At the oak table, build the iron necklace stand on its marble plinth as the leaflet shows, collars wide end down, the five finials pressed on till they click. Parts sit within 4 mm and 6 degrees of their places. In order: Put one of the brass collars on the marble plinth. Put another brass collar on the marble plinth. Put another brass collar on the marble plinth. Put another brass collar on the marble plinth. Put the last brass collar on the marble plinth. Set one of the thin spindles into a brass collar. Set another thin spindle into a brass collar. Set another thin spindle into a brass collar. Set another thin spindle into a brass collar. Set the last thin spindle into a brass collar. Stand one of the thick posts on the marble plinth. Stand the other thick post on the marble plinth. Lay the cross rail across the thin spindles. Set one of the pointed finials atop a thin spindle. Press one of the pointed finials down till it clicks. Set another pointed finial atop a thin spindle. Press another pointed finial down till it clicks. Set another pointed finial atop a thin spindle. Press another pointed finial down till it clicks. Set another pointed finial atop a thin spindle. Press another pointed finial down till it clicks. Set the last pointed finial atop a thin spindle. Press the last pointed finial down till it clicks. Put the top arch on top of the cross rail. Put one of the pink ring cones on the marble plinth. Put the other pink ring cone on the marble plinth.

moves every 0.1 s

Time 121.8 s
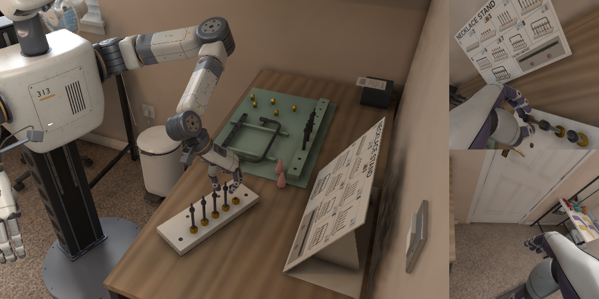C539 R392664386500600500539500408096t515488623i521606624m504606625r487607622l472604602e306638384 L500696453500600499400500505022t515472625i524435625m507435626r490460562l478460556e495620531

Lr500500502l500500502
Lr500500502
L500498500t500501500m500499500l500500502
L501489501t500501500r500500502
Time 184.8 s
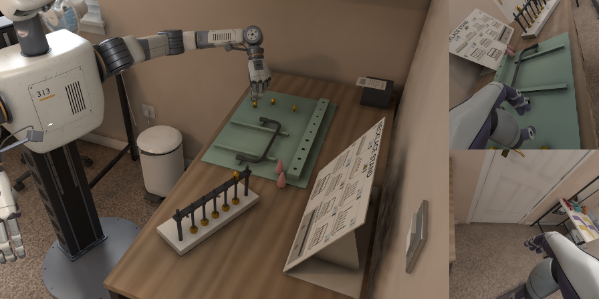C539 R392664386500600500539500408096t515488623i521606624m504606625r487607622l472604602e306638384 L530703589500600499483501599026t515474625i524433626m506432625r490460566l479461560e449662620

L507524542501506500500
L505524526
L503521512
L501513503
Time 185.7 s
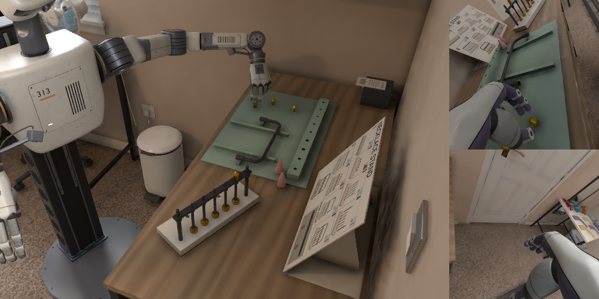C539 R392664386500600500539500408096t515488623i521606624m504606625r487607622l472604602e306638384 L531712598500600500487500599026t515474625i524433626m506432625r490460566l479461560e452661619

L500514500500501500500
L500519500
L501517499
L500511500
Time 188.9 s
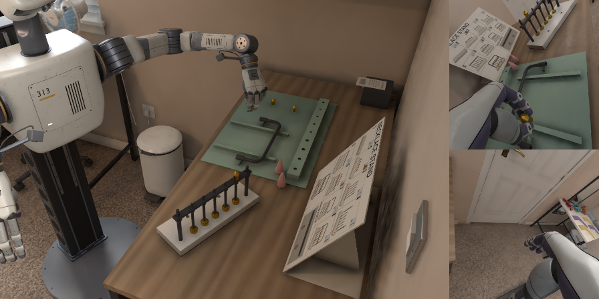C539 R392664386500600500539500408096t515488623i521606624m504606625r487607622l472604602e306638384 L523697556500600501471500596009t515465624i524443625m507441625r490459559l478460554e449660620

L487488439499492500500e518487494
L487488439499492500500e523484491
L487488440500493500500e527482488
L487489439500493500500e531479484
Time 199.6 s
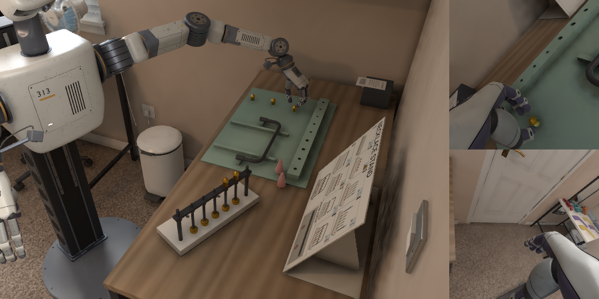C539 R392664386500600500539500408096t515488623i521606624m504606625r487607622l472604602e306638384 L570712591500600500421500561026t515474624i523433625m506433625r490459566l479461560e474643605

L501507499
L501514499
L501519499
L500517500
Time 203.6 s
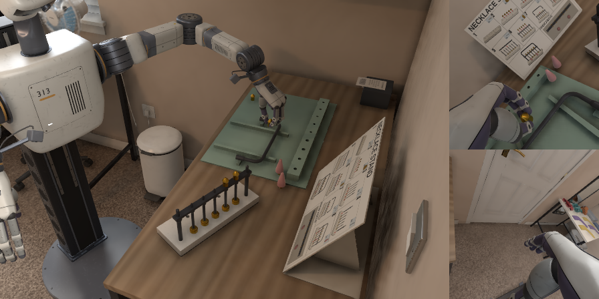C539 R392664386500600500539500408096t515488623i521606624m504606625r487607622l472604602e306638384 L537694528500600500425500567008t515464624i523440625m507441626r490459559l479460554e469644610

L472487447499502500500
L472487448500502500500
L472487447500502500500
L473486448500502500500
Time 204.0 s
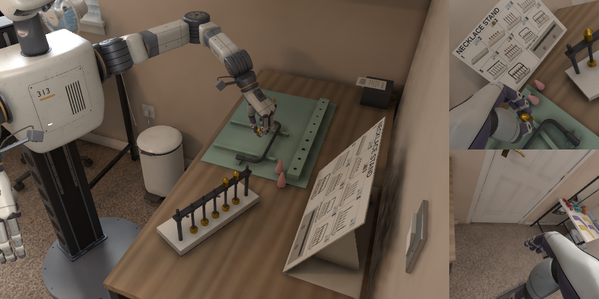C539 R392664386500600500539500408096t515488623i521606624m504606625r487607622l472604602e306638384 L527688508500600500427500568008t515464624i523440625m507441626r490459559l479460554e477639602

L472487448500502500500
L472486447500502500500e525480462
L472487447500502501500t499495498l500499500
L473486447500502500500
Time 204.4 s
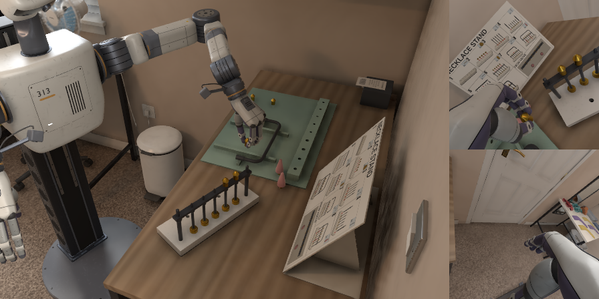C539 R392664386499600500539500408096t515488623i521606624m504606625r487607622l472604602e306638384 L516683488500600500429500570008t515464624i523440625m507441625r490459559l479460554e487633588

L472487448500502500500
L472487448500502500500e517480451
L472486447499502500500e514479448
L472487447499502500500e511481446
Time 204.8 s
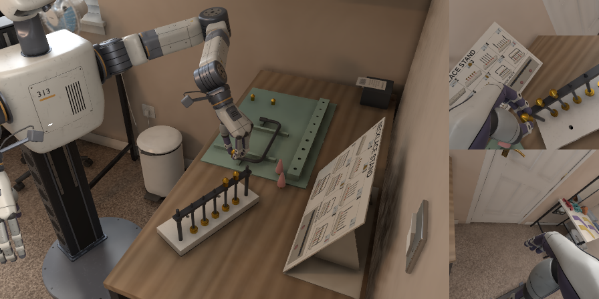C539 R392664386499600500539500408096t515488623i521606624m504606625r487607622l472604602e307638383 L505678468500600500431500572008t515464624i523441625m507441625r490458559l479459554e493625569

L472488447500502500500e508483445
L474498452500502500500e505489448
L479513460e504498457
L485524473e503505468
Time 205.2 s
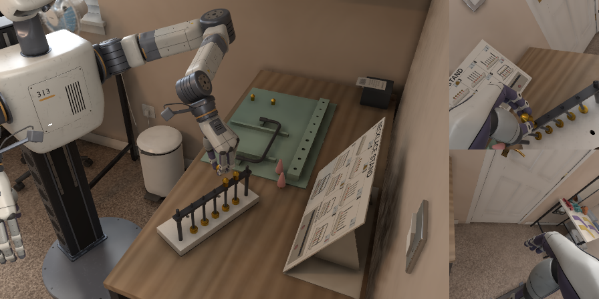C539 R392664386499600500539500408096t515488623i521606624m504606625r487607622l472604602e307638383 L495677449500600500432500574008t515464624i523441625m507441625r490458559l479459554e496621549

L493525486
L498518495
L500510500
hold
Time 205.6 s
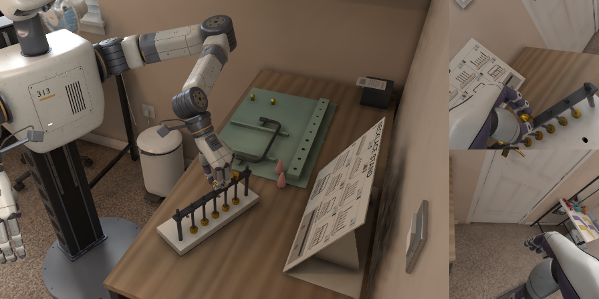C539 R392664386500600500539500408096t515488623i521606624m504606625r487607622l472604602e306638384 L493685446500600500432500574008t515464624i523441625m507441625r490458559l479459554e497623544

hold
hold
L500501500
L499503501
L498504501
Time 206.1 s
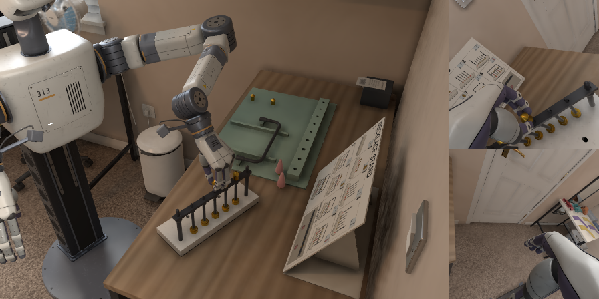C539 R392664386500600500539500408096t515488623i521606624m504606625r487607622l472604602e306638384 L493685446500600500432501574008t515464624i523441625m507441625r490458559l479459554e497624545

L499505501
L500506500
L500506500
L500506500
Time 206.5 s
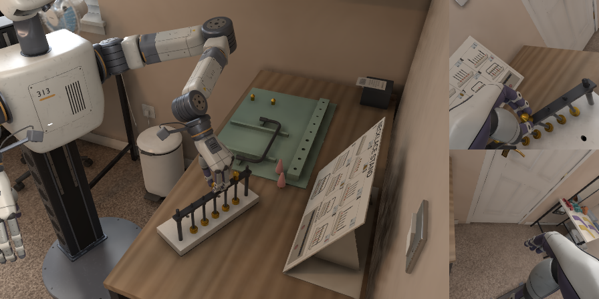C539 R392664386500600500539500408096t515488623i521606624m504606625r487607622l472604602e306638384 L493688446500600500432500574008t515464624i523441625m507441625r490458559l479459554e497625545

L499505500
L499504500
hold
L500501500
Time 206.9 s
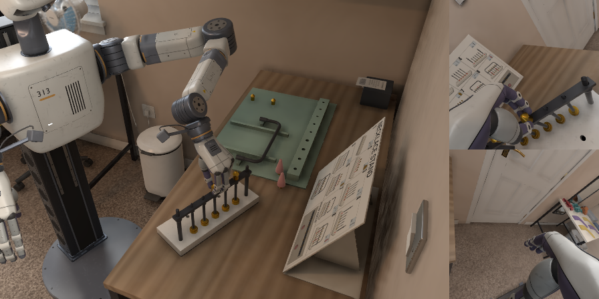C539 R392664386500600500539500408096t515488623i521606624m504606625r487607622l472604602e306638384 L493689446500600500432500574008t515464624i523441625m507441625r490458559l479459554e497626544

hold
hold
Lt500496499i500502500
Lt500498500i500501500m500501499
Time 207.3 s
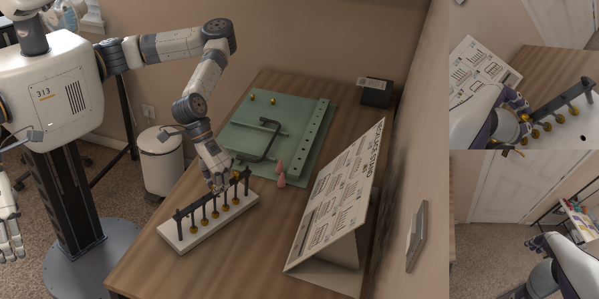C539 R392664386500600500539500408096t515488623i521606624m504606625r487607622l472604602e306638384 L493689446500600500432500574008t515464624i523441625m507441625r490458559l479459554e497626544

Lt500501500i500499500m500499500
Lt500503500i500497500m500497500
Lt500505500i500495500m500495500
hold
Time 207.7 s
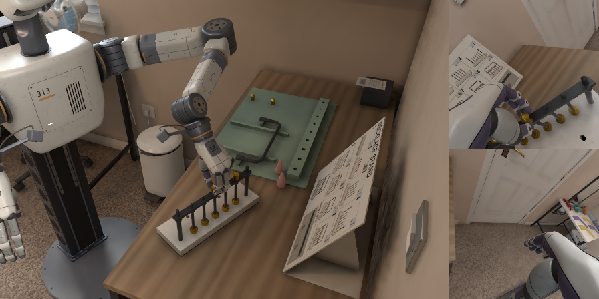C539 R392664386500600500539500408096t515488623i521606624m504606625r487607622l472604602e306638384 L493689446500600500432500574014t515467624i524438625m507438625r490458559l479459554e497626544

Lt500503500i500498500m500496500r500500502l500500502
Lt500502500m500498500r500501504
Lr500501505l500500503
L500494500r500502503
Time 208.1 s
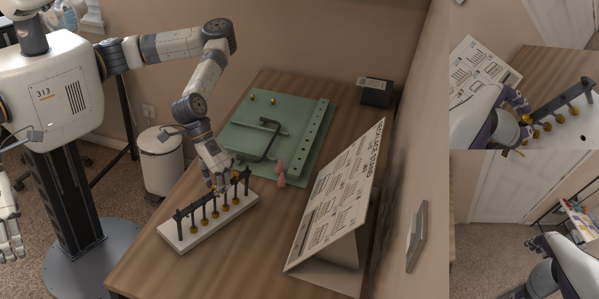C539 R392664386500600500539500408096t515488623i521606624m504606625r487607622l472604602e306638384 L493689446500600500432500574020t515471624i524436625m507435625r490459563l478459556e497626544

L500487500r500500502
L501483500r500500502l500501501
L503485500
L503491501l500501501
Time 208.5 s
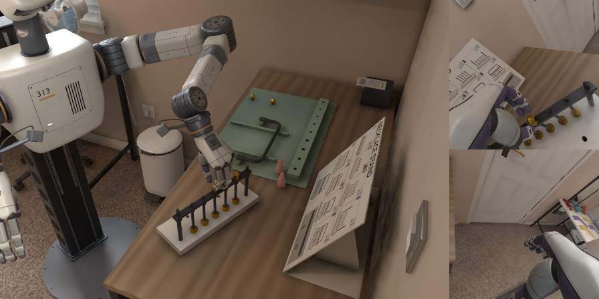C539 R392664386500600500539500408096t515488623i521606624m504606625r487607622l472604602e306638384 L493684446500600499432501574021t515471624i524436625m507435625r490460566l478460558e497624545

Ll500500501
L500499500
Lt500495500i500504500m500505500l501501501
Li500505500l501501501
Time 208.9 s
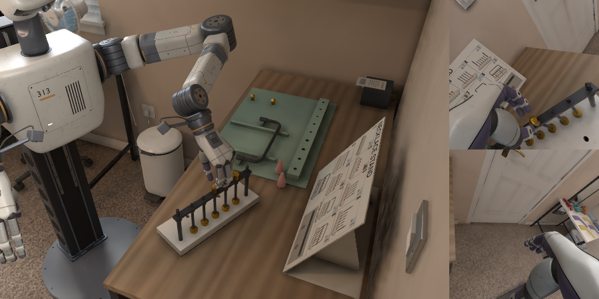C539 R392664386500600500539500408096t515488623i521606624m504606625r487607622l472604602e306638384 L494683446500600500432500574019t515470624i524436625m507436625r490460566l478460559e497623546

Lt500495500i500505500m500505500
Lt500495500i500505500m500505500
Lt500496500i500505500m500505500
Lt500495500i500505500m500505500
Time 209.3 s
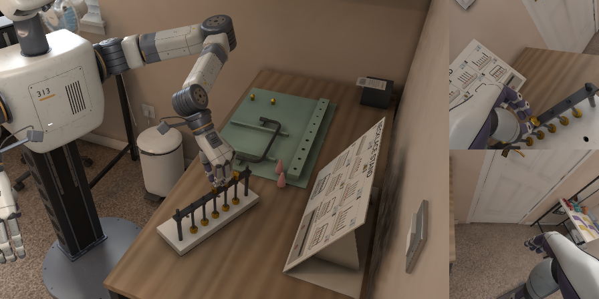C539 R392664386500600500539500408096t515488623i521606624m504606625r487607622l472604602e306638384 L494683446500600500432500574006t515464625i524443626m507443626r490460566l479461559e497623545

Lt500495500i500505500m500506500
Lt500495500i500505500m500506500
Lt500498499i500502499m500502499
L500503500t501493498i499504499m499503498r500500498l500500499
